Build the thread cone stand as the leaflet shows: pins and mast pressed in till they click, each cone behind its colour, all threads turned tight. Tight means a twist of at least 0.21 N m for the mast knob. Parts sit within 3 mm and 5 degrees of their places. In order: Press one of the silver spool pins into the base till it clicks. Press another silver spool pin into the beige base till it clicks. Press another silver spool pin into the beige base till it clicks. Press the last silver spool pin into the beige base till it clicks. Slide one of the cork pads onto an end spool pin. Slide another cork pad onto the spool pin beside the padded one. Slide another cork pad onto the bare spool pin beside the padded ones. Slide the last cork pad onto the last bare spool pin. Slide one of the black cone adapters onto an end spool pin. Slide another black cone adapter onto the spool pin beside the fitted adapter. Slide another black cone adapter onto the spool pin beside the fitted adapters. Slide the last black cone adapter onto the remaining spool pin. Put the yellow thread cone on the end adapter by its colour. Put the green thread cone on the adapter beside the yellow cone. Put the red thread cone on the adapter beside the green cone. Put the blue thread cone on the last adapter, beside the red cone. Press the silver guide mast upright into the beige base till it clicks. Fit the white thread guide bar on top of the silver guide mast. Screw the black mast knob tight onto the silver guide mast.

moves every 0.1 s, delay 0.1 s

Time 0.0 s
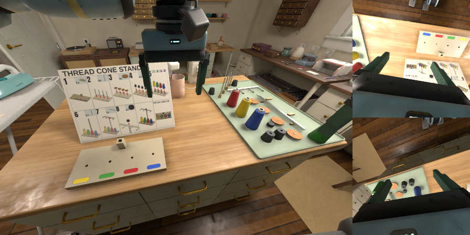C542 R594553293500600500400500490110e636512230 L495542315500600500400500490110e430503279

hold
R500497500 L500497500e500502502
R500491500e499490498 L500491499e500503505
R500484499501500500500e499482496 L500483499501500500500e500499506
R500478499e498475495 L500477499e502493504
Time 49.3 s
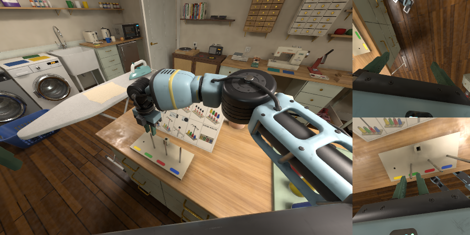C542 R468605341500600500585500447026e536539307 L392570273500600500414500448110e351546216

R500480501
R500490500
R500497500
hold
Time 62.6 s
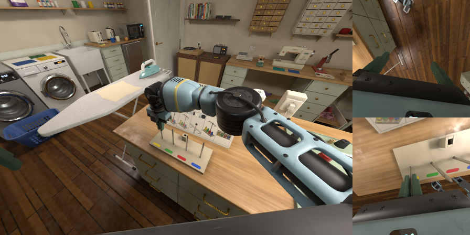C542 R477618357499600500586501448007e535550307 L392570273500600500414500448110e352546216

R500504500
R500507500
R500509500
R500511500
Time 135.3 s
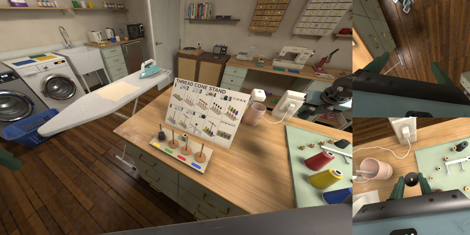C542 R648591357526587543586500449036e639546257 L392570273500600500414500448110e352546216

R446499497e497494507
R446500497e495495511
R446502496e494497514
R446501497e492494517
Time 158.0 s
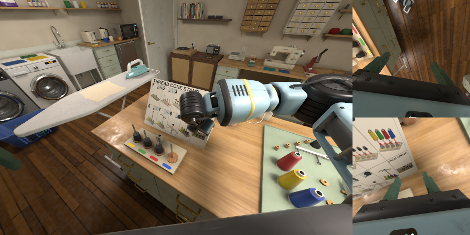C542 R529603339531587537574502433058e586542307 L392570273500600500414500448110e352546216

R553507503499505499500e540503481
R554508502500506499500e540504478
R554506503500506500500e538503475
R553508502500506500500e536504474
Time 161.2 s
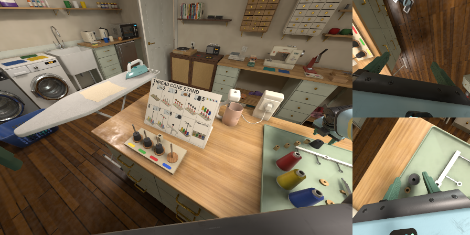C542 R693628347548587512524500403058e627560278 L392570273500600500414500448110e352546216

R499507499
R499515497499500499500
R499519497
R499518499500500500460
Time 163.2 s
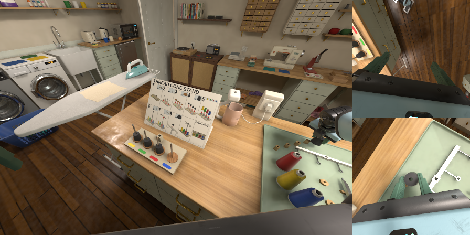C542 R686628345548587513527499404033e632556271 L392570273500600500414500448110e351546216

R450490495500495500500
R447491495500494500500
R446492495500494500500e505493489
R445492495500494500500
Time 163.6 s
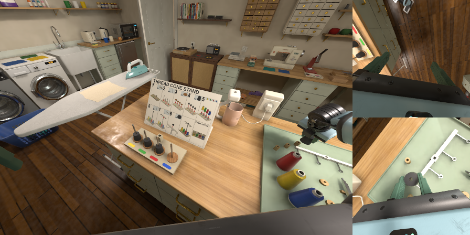C542 R665623343547586517535500406033e637553260 L392570273500600500414500448110e351546216

R445492495500494501500
R446492495500494501500
R446492495499494500500
R445492495499494500500
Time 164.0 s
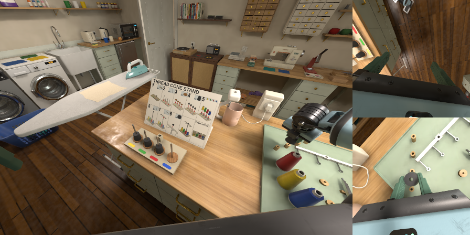C542 R641619341545586522544500410033e638551258 L392570273500600500414500448110e352546216

R445493495500494500500e494496514
R445493495500494501500e493494516
R446492495500494501500
R446492495499494500500
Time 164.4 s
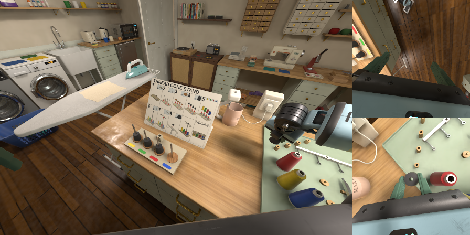C542 R617616338543586526552500414033e636549263 L392570273500600500414500448110e352546216

R445492495499494500500
R445492495500493500500
R446492495500493500500e479493529
R446492495500494501500e475492531
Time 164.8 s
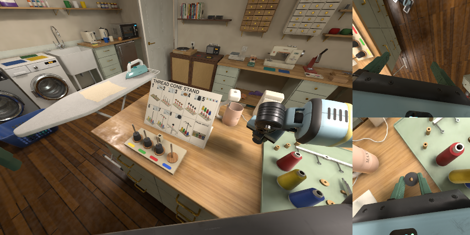C542 R592612336541586530560500420033e630548274 L392570273500600500414500448110e352545216

R446492495500494501500e473493531
R446493494500494500500e469496532
R445491495500494500500e466495531
R445491495500494500500e463495530
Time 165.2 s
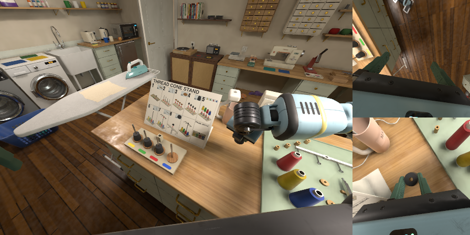C542 R568608334538586534567500426033e617545288 L392570273500600500414500448110e352546216

R446492495500494500500e460495528
R446493495500494501500e458496525
R445491495500494501500e455495523
R445492494499493500500
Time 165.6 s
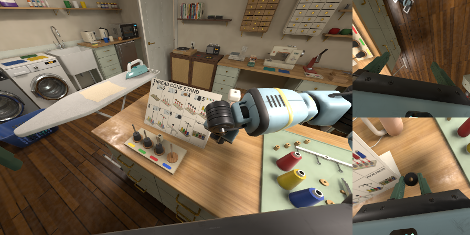C542 R544605332534586537574500432033e600543301 L392570273500600500414500448110e352546216

R446492495500493500500e452495517
R446491495500494501500e450485512
R446492494500494501500e449483508
R447492495500494500500
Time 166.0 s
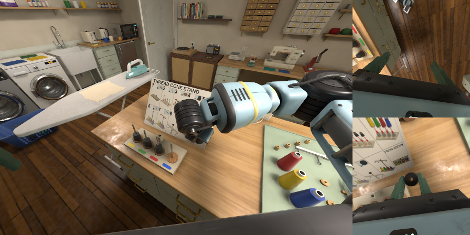C542 R519601329530587540580500440033e578539308 L392570273500600500414500448110e352545216

R448494495500494500500
R457498495500495501500
R471503497500496501500
R484505499
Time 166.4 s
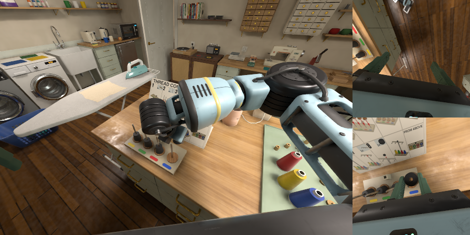C542 R498598327527587542584500447033e558537310 L392570273500600500414500448110e352546216

R494503499501499500500
R499501500
hold
hold
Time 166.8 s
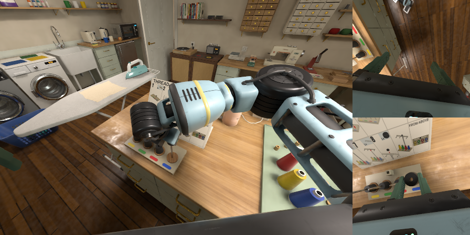C542 R493600327526586543586500449033e554538310 L392570273500600500414500448110e352546216

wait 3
R499504498
R497508496
R498511496
R499515498
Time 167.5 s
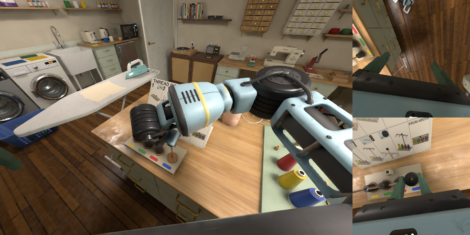C542 R493601326526586543586500448033e553539310 L392570273500600500414500448110e351546216

R500523500
R500531501
R501539500
R501544500e496522500
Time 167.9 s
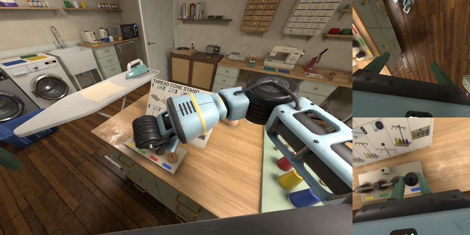C542 R493611326526586543586500448033e552545311 L392570273500600500414500448110e351546216

R500539500
R500529499
R500519499
R500512500500500501520
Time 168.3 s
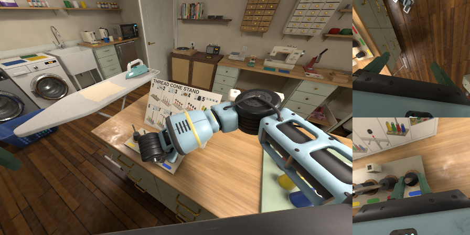C542 R493628326526586543586500448033e550554310 L392570273500600500414500448110e352546216

R500505500
R501501500499500500500
hold
hold
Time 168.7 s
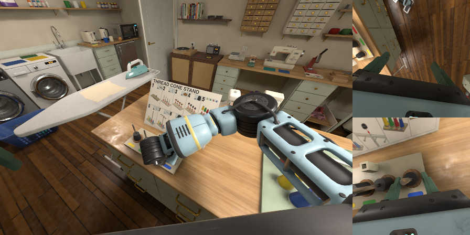C542 R493631326526586543586500448053e550556310 L392570273500600500414500448110e352546216

hold
R500495500
R500489500
R500477500
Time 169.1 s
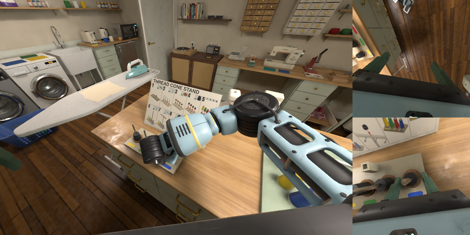C542 R493630326526587543586500448053e550556310 L392570273500600500414500448110e352546216

R501465501
R505456502
R512454502e516470500
R525461504e527472499
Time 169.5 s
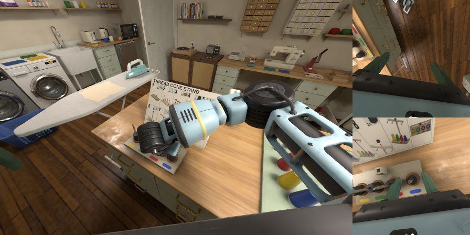C542 R495613326526587543586500449053e553548311 L392570273500600500414500448110e352546216

R537472506
R546486507
R550498508
R550508508
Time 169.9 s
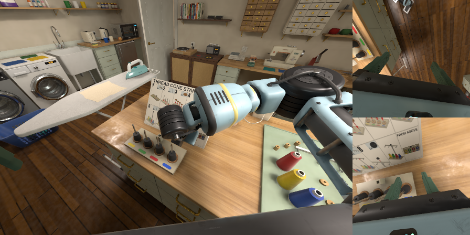C542 R512603329525587543586501449053e569539310 L392570273500600500414500448110e351546216

R548512507e545503489
R546514506e541503487
R542513506
R532510505
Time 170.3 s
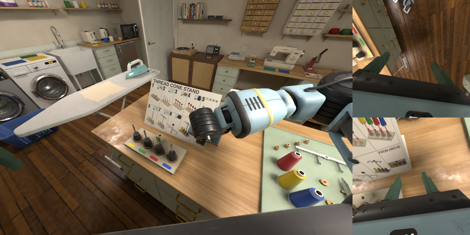C542 R533609332525587543586500449053e590540305 L392570273500600500414500448110e352546216

R521507503
R510504501
hold
hold
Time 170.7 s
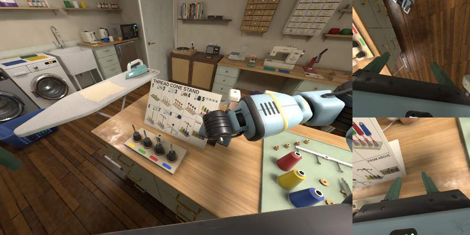C542 R540611333525587543586500449053e600542301 L392570273500600500414500448110e352546216

hold
B500502498
B501506496
B502510493
B503514490
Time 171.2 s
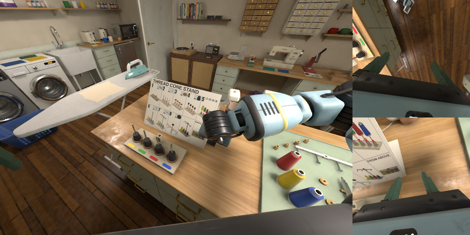C542 R540611333525587543586501449053e599542301 L392570273500600500414499448110e351546216

B503517486
B504521484
R500500500 B505524482
B506527479
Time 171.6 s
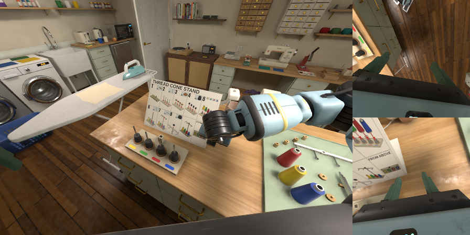C542 R540611333525587543586500449053e599542301 L392570273500600500414500448110e351546216

B506530477
B506532476
B507534474
B507535473
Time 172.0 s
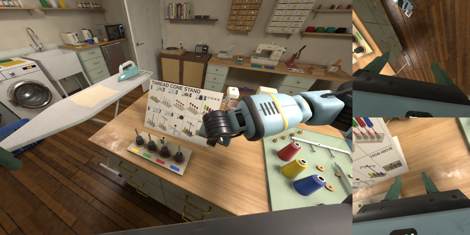C542 R540611333525587543586500449053e599542301 L392570273500600500414500448110e351546216

B507536472
B508537472
B508538471
B508538471
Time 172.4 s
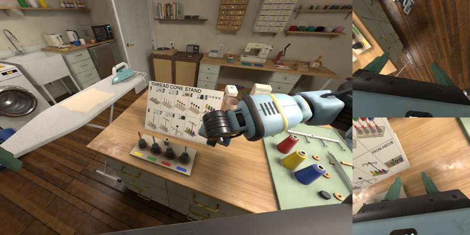C542 R540611333525587543586500449053e599542301 L392570273500600500414500448110e351546216

B508537472
B507535473
B507534474
B507532475
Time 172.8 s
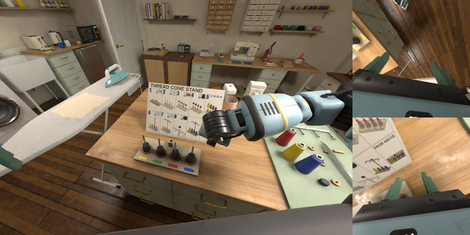C542 R541611333526587543586500449053e600542301 L392570273500600500414500448110e352546216

B506530477
B505528479
B505525481
B504521483
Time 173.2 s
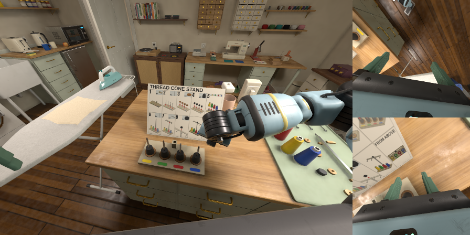C542 R541611333526587543586500449053e600542301 L392570273500600500414500448110e352546216

B503518486
B503515489
B502511492
B501507495
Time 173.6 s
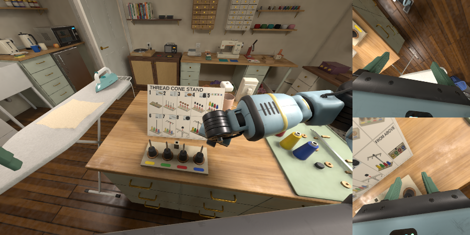C542 R540611333526587543586500448053e600542301 L392570273500600500414500448110e352546216

hold
hold
hold
hold
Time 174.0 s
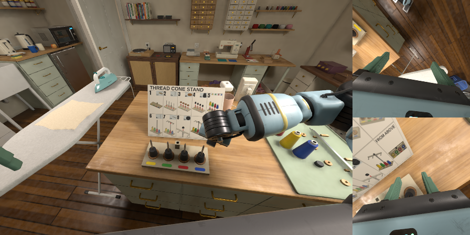C542 R540611333526587543586500448053e599542301 L392570273500600500414500448110e352546216

hold
R507495501499499500510
R518491502498498501500
R532493504496497502500
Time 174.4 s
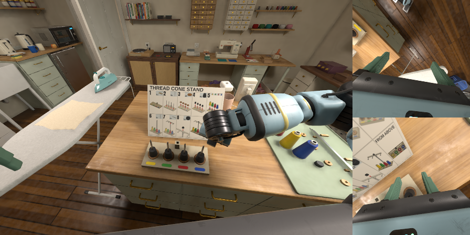C542 R542610333525587543586500449059e601542300 L392570273500600500414500448110e352546216

R543497505494496502500
R549499506493495502500e542500465
R551500507493494502500e538500463
R551500507493495502500
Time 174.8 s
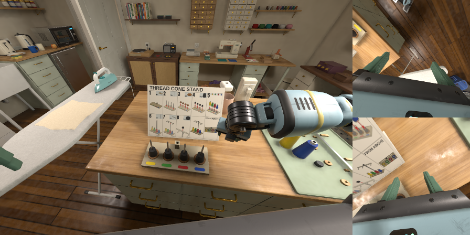C542 R559608335520591537589499454063e617541288 L392570273500600500414500448110e351546216

R552500506493495502500
R552500506493494502500
R552500506492494502500
R551500507492495502500
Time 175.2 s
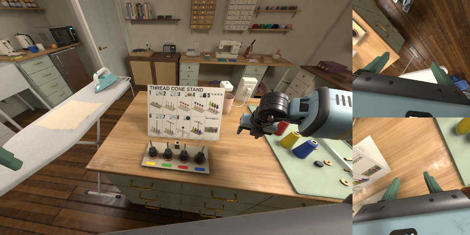C542 R582608338514595529593498463063e631544272 L392570273500600500414500448110e352546216

R551500507493495502500
R552500506493494502500
R552500506493494502500e505499490
R552500506493494502500
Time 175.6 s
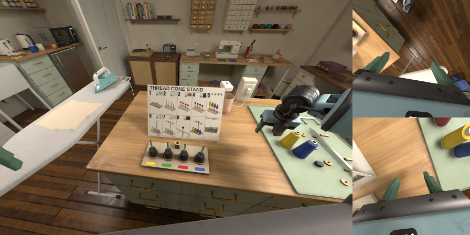C542 R605608341508598519596498471063e636546263 L392570273500600500414500448110e352546216

R551499507493494502500
R551499506493495502500
R551500507493495502500
R549501506493495502500
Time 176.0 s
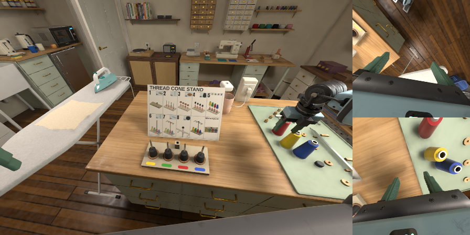C542 R628608343503599510598499479063e636545262 L392570273500600500414500448110e352546216

R545502506494495501500
R533506505496496501500
R520508503497497500500
R509506501
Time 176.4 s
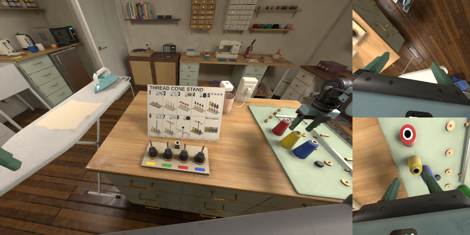C542 R647609345500600501599501486063e632546270 L392570273500600500414500448110e351546216

hold
R501500500
hold
hold
